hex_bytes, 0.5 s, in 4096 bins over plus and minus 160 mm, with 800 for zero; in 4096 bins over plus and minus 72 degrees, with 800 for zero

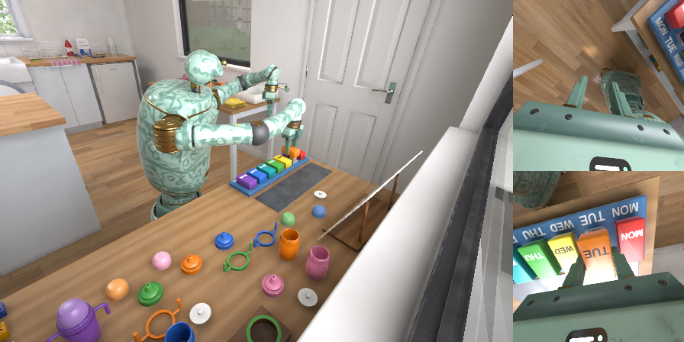R 187 532 1100, 0 100 0, 68 0 74, 44. L 89 429 1346, 0 100 0, -17 0 -99, 39. Base. Camera 1411, 2 51 86, 100 -4 0

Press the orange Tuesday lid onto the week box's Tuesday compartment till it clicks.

8087F99A2800800800B0C800800800800800800A55800800800
